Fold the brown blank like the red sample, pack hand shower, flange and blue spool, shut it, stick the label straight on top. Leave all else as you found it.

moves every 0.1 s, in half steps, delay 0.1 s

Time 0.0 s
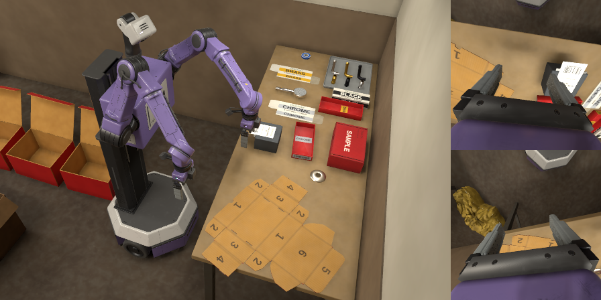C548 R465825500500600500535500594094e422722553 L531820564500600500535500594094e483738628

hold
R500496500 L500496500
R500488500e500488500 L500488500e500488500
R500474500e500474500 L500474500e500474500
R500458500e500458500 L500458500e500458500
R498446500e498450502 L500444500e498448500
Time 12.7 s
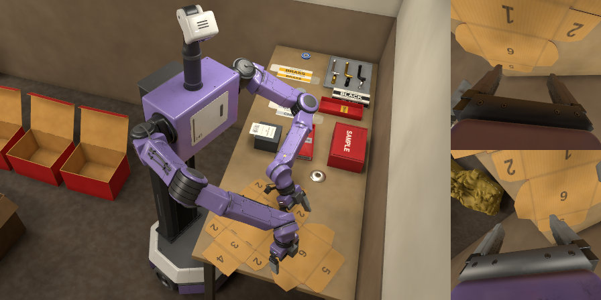C548 R556828422512599496570495572094e477732431 L578832465543581461567500574094e585775563

R517564492 L542612441e458540448
R516560494 L527584465
R516560496 L510556485
R514556497498500498500 L502542496
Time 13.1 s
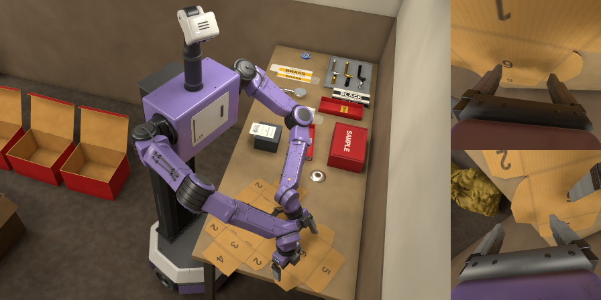C548 R559839421512599496570495572094e482740433 L586852454543581461567499574094e578781554

R510542497 L502526500
hold
hold
hold
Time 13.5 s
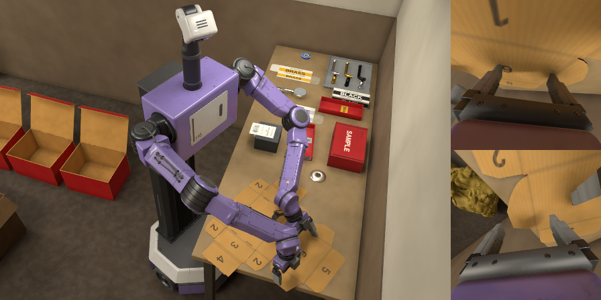C548 R561846421513599495570495572094e485746435 L586855454544580459567500574093e577782553

hold
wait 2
R506504495
R509504493 L502526500
hold
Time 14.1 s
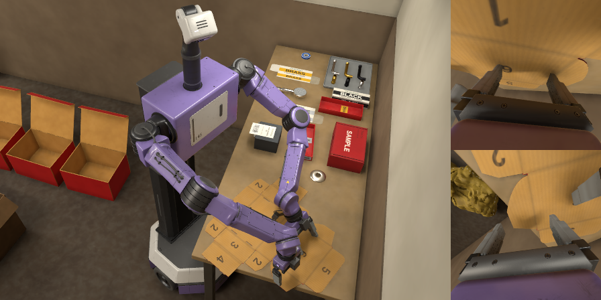C548 R561846421513599495570495572094e485746435 L586855454544580459567500574093e577782553

hold
hold
R504506496
hold
R504508496
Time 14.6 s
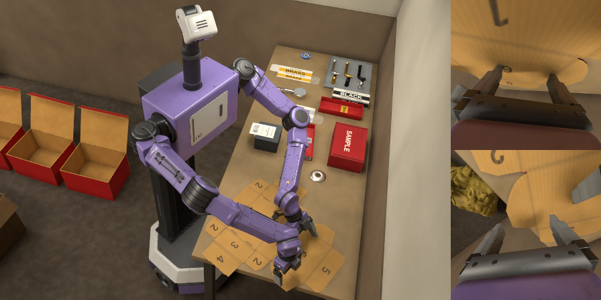C548 R561846420513599495570495572094e485747435 L586855454544580459567500574093e577782553

R504530498502502502500
R504558498
R504568500
R506556499
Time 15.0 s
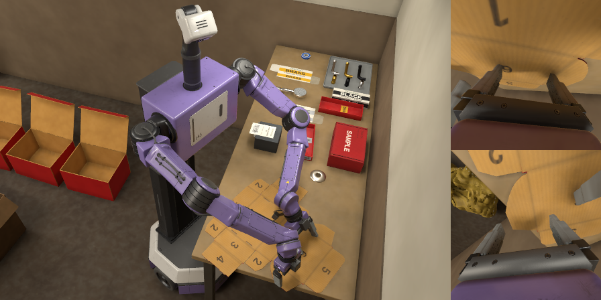C548 R561850420512599495570495571094e486750436 L586855454544580459567500574093e577782553

R513532509
R520516514
R520504514
R515496509e502502502
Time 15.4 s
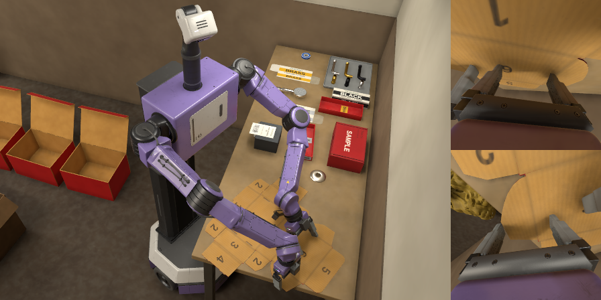C548 R562857421512599495570495571094e489756439 L586855454544580459567500574093e577782553

R515486509
R515478509
R517468512 L500526500502500502500
R522464516
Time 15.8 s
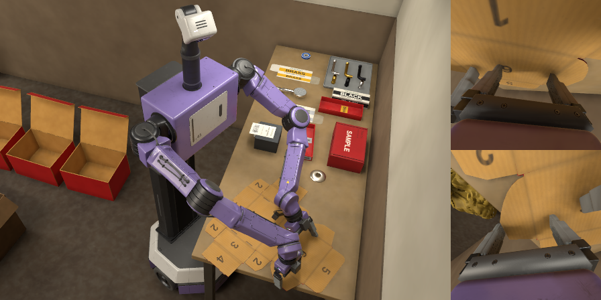C548 R563855422511599494570496571094e488755439 L586855454544580460567500574093e577782553

R526464519
R526466519504500496500 L502524500
R506476501508498481500 L502506498
R484486478516496462500 L496486502502502502500
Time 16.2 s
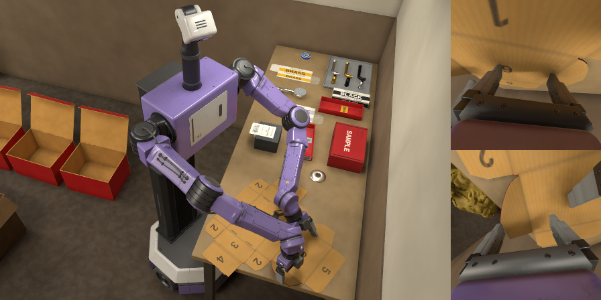C548 R564848423511599494571497571094e489750438 L586855454545580459567500574093e577782553

R473500469523496451500 L449474533497502494500e514506535
R473502473527500453500 L387466572488502485500e510526561
R478504486528502457500 L332470606480500478500e495550573
R485506491530502459500 L318474621475500474500e477564565
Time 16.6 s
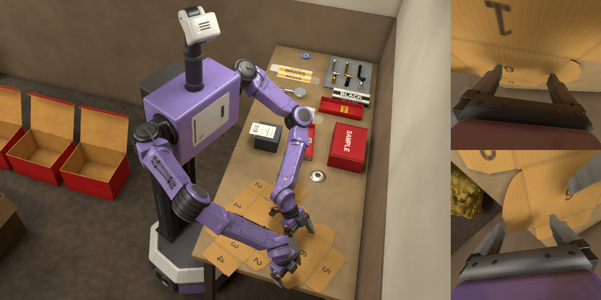C548 R562847420533594505566474570094e475748428 L580852458546578458568499573094e579783558

R491508493534502460500 L327492618480500482500e470558541
R495508490536502462500 L345510611e464554524
R497504492531502469500 L373524592
R500500498522500478500 L401534573
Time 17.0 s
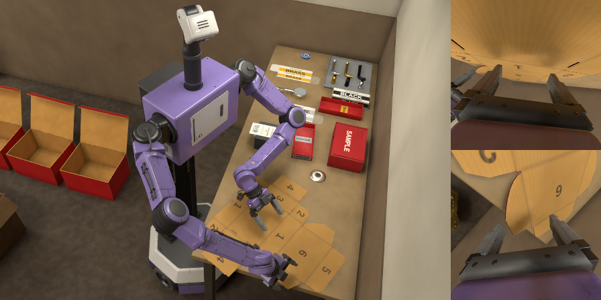C548 R560848419553582521558447562094e461759423 L551850478554567449568500573094e575792566

R505496506513500487500 L438538547
R509494511511500489500 L470540525
R507488507528500477500 L493530509
R500480500546500459500
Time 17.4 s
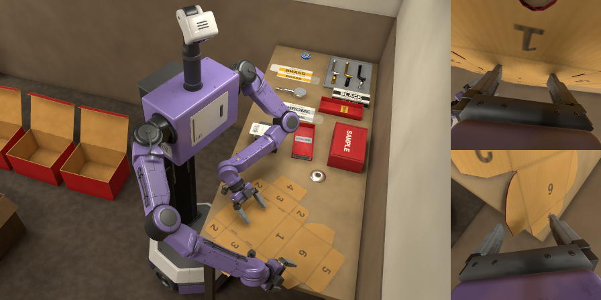C548 R560847419562573529551434555094e456766423 L538854487555566449568500573094e570798568

R495476494558502440500
R496476496559506430500
R503480510553504428500
R512482523543502433500
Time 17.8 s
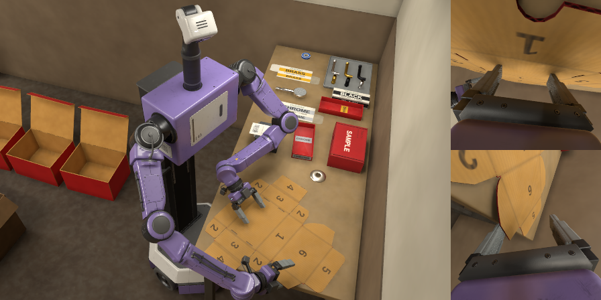C548 R560844419579542545529410533094e451781428 L537854487556565448568500573094e570799568

R524480538524498445500
R527476547508498459500
R512456555482494462500e473524513
R486432560461490454500e433514495
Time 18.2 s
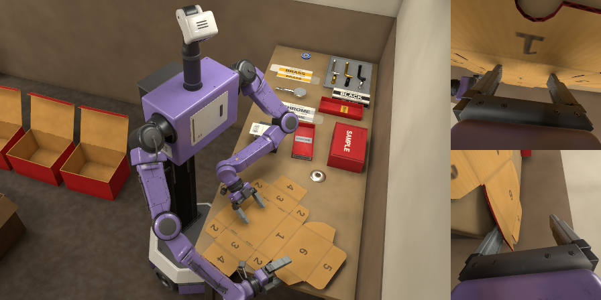C548 R562840424587505549497401516094e456792437 L537854488556565448568500573094e570799568

R460418562444484445500
R444416564436480442500
R433428569432480445500
R427440572430480447500
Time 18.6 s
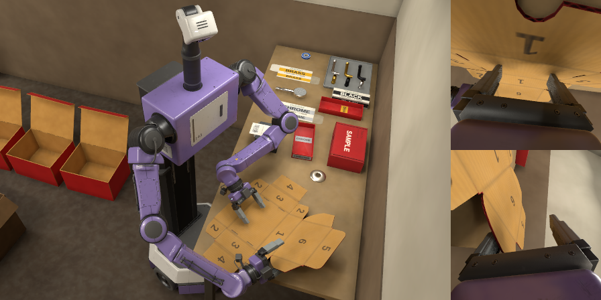C548 R557828434583495555468415541094e443794435 L537854487556565448568500573094e570799568

R419456577428482449500e407484496
R416470581426484449500e407476496
R412486584425486452500e407468496
R412498584423488454500
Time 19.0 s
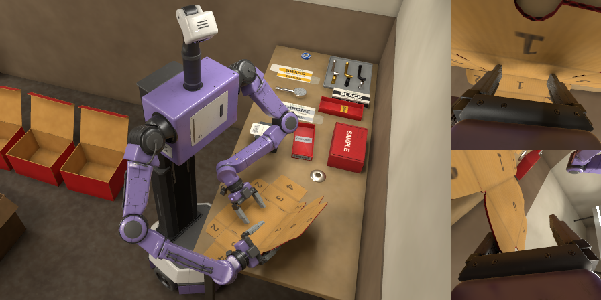C548 R544819447576497565442452566094e427790433 L537854487556565448568500573094e570799568

R412514584421492456500e409452499
R412528584421496456500e412448505
R412546582419500458500e418446508
R416560579419504460500e423456518
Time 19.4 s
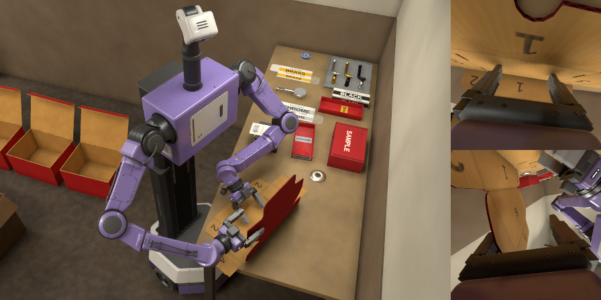C548 R528820461574508567433503574094e411783433 L537854488556565448568500573094e570799568

R419578575418508462500
R427586570422512464500
R447570550441510474500
R476538523470506487500
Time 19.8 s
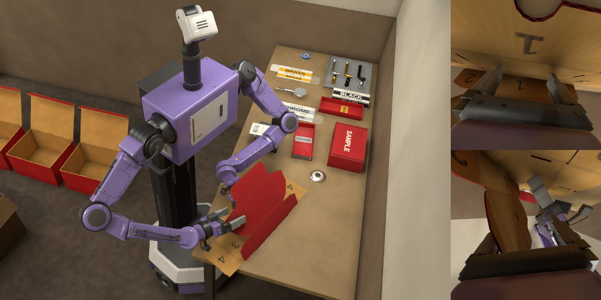C548 R514832474580520556443551564094e399777438 L537854488556565448568500573094e570799568

R520486482515496507500
R555444450553488525500
R584416423580484538500
R605416403598486550500
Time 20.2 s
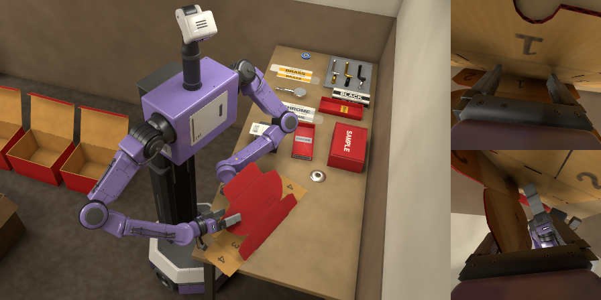C548 R514833475581520555444553563094e399778438 L537854488556565448568500573094e570799568

R617430387607492559500e615536462
R624454377610498569500
R615480371604504576500
R591508370588508577500
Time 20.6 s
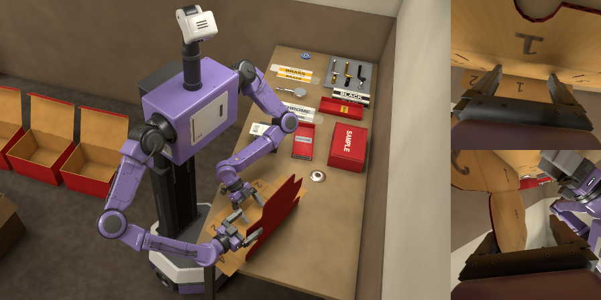C548 R532820457573507568432491573094e416782431 L537854488556565448568500573094e570799568

R553530370570512575500
R503548369545522570500
R467552379524526560500
R463538415508522539500e473478491
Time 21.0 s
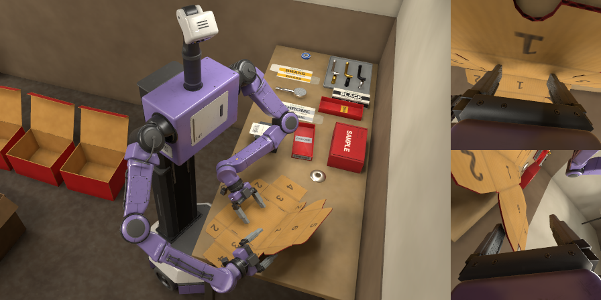C548 R542823436574508567453434559094e432782427 L537854488556565448568500573094e570799568

hold
hold
hold
R504502500500500500500
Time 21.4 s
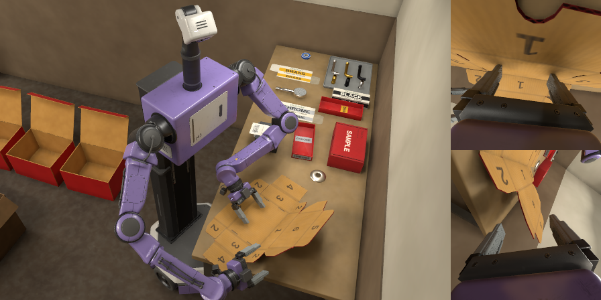C548 R537828425577519561471426560094e429779426 L537854488556565448568500573094e570799568

R502502498
R500502498500500500460 L502526502504498504460
R481510506493496529460 L502514502504496504460
R450520519483490566460 L502496502507496505460
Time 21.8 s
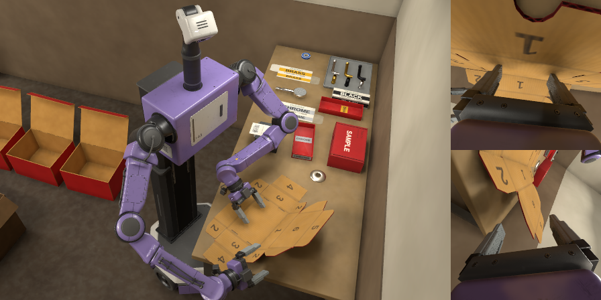C548 R537828426577519561471426560093e429779426 L537854488556565448568500573083e570799568

R422526544467484588460 L508484499523514512480
R409528570454478583460 L516476496546542519500
R412526602442470560476e465430490 L524472496565570527500e586390495
R421524627436458539500e472454497 L528476499578584532500e582382496
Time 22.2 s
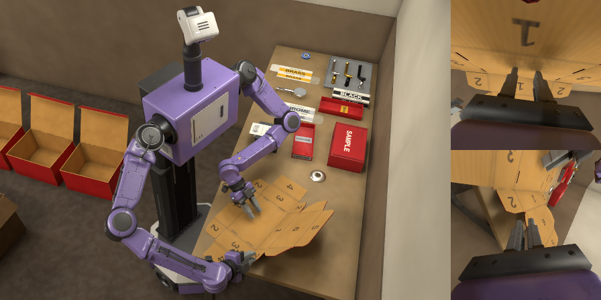C548 R527831432558555560496429570013e423765422 L538852487549573452573496568034e573795567

R429524646432450525500e486472497 L530480499576590532500e562394496
R432522656431446517500e510484495 L530482499568594533500e542416494
R440522655431446515500e543496489 L534490495535598529500e531446527
R451522652433446513500e585512485 L535498486495600527500e523476568
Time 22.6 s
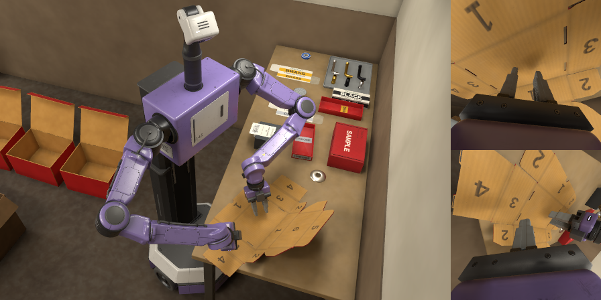C548 R514836454530585544486459590000e420759422 L543849487515595473597490521034e585778566

R470522642443450512500e621526487 L537506484464596524500e521480590
R490524632459454508500 L537512486454590523500e514484579
R505526626471458509500 L535514486454582521500e506492560
R518534631477456510500 L527518487461568516500
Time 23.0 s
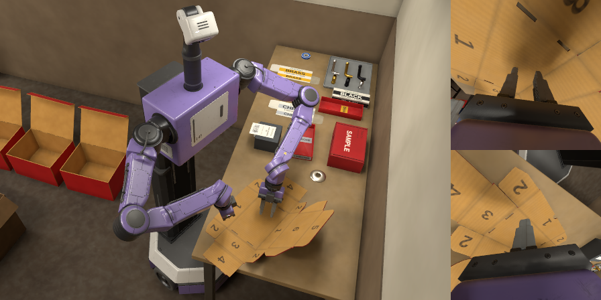C548 R508839479514597518460489591000e436762420 L548849485484593466594503465034e588773578

R529538644477452512500e704546565 L519522490469550513500
R538542655477448512500e709544599 L512526495481530508500
R540540657477446512500e692542625 L508530501
R530528618485460508500 L502530502
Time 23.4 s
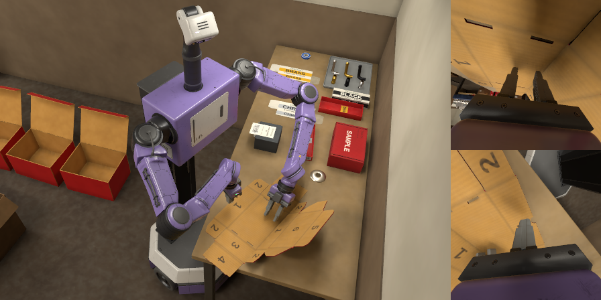C548 R512845502504600507438497578000e469769428 L552853483463583458577501436034e588775583

R515514567492478503500 L498528502
L498528500
hold
hold
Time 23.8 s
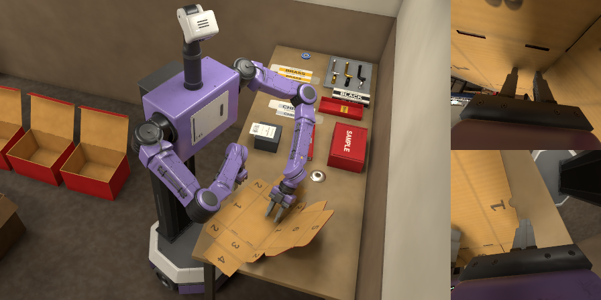C548 R516849518500600500425500566000e486773442 L553855483462581456575500434034e587776583

hold
hold
hold
hold
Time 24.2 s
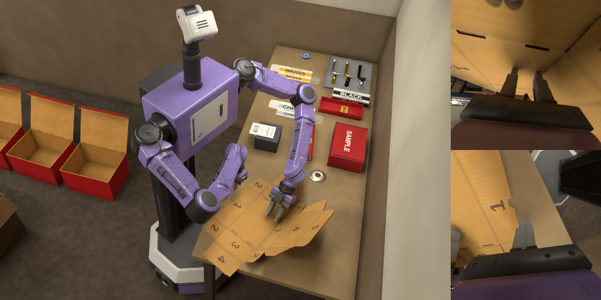C548 R515849518500600500425500566000e486773442 L553855483462581456575500434034e587776583

hold
R502500496
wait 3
R506524495500500502500
R508546495
R508556495e493532513
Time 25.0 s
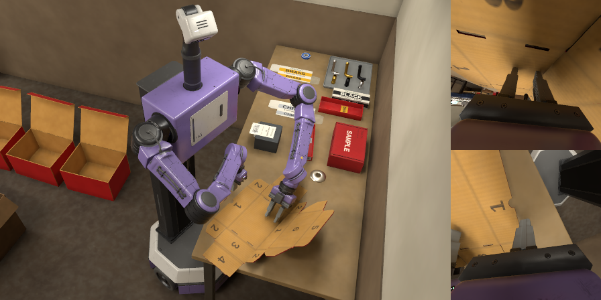C548 R515849518500600500425500566000e486773442 L553855483462581456575500434034e587776583

R509546493e493526509
R515528486e492516503
R520512482e496502496
R520500482e498498496
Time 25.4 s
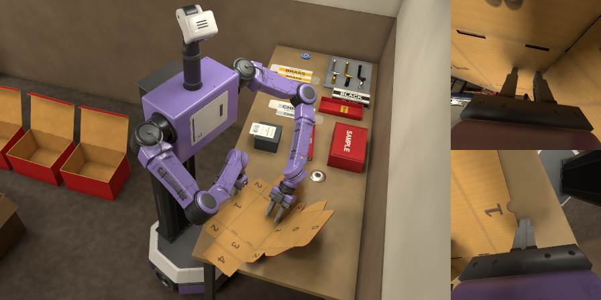C548 R516857517499600500425500566000e485777443 L553855483462581456575500434034e587776583

R516494484
R513478489
R516460484
R524444477e505464485
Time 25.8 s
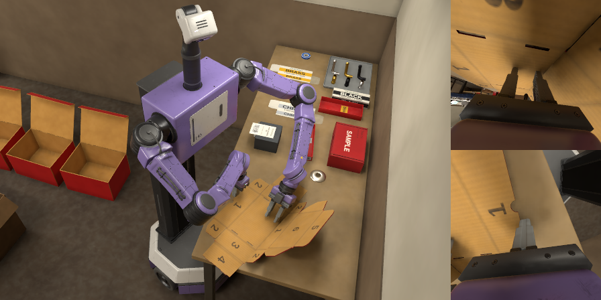C548 R518856516499600501425499566000e484777443 L553855483462581456575500434034e587776583

R528440475e505462485
R509460493493500493500e510476497
R485494514491500489500e515496512
R474540523489500487500e513524525
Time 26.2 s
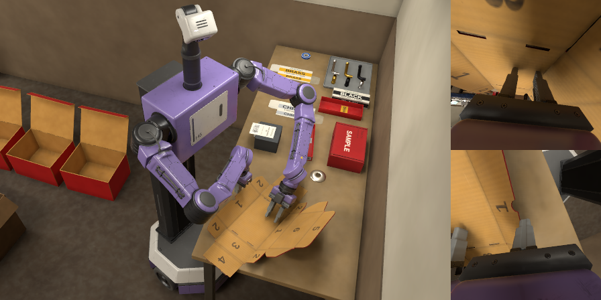C548 R520847514499600500425499566000e485771440 L553855483462581456576500435034e587776583

R481570514491500489500e505538526
R504562496491500491500e500532518
R520534480491500489500
R526498477482500478500
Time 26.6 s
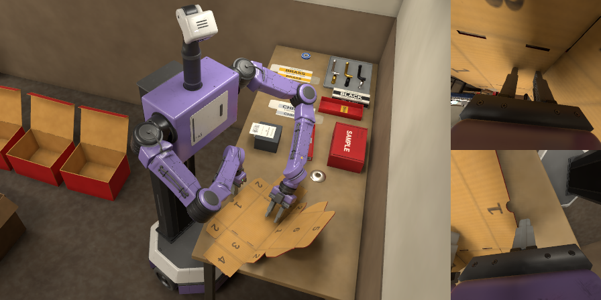C548 R516856517506600494425509566000e487776444 L553855483462581456576500435034e587776583

R522476480472500467500
R524458479472500467500e528474515
R530450475482500478500e516472502
R535448470495500494500
